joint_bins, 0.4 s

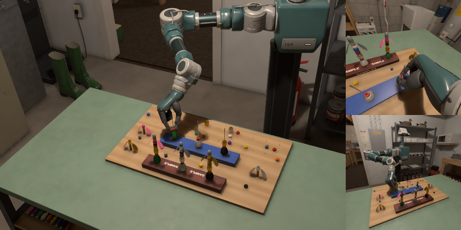R joints 79 88 -86 110 -135 62 -70, 532 -461 89, 41 19 -89, 42 -91 0, 0, tips 15 35 124, 16 56 125, 6 45 63, -10 43 56, -22 41 51. Torso joints 622. Base. Camera 1659 -247 1054, -77 -14 -62, -13 99 -6

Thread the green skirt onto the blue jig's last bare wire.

126 127 127 127 125 125 131 2 128 126 129 128 130 129 128 128 128 128 128 128 128 128 128 128 128 128 128
